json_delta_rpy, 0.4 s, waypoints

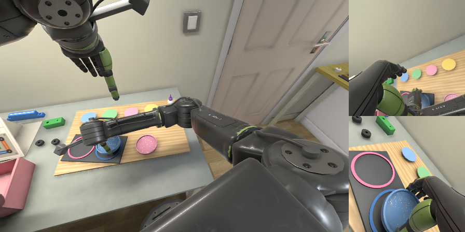R 489 76 61, -1 -1 -100, 100 6 -1, 94, tips 15 -12 123, 21 97 125, 4 98 126, -12 94 122, -28 90 108. L 425 -37 377, 0 0 -100, -100 0 0, 96, tips 15 12 123, 21 -106 124, 4 -106 125, -13 -107 122, -28 -104 102. Base. Camera 90 -38 590, 55 -32 -77, -50 -87 0

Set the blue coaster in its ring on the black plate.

{"right": {"position": {"x": -0.9, "y": 8.0, "z": -18.0}, "rotation": {"roll": -0.7, "pitch": 1.0, "yaw": 0.0}, "grip": 0.83, "thumb": {"thumb_x": -0.1, "thumb_y": 15.2, "thumb_z": 3.8}, "index": {"index_x": 0.1, "index_y": -8.7, "index_z": 1.1}, "middle": {"middle_x": 0.1, "middle_y": -4.6, "middle_z": 0.1}, "ring": {"ring_x": 0.4, "ring_y": -1.1, "ring_z": 0.0}, "little": {"little_x": 0.0, "little_y": -0.2, "little_z": 0.0}}, "left": {"position": {"x": 0.0, "y": 0.2, "z": 0.0}, "rotation": {"roll": 0.1, "pitch": 0.0, "yaw": 0.0}}, "base": {"forward": 0.0, "left": 0.1, "turn_left": 0.0}}
